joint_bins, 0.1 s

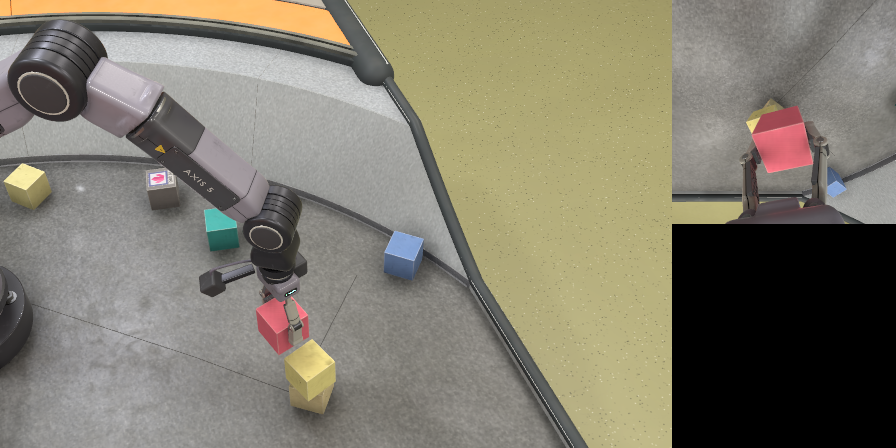R joints -12 51 85 0 44 -49, 501 111 163, -1 0 -100, -87 49 1, 49. Camera 867 -487 1113, -29 61 -74, 91 41 -1

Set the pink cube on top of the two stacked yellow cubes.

129 135 114 128 136 124 110
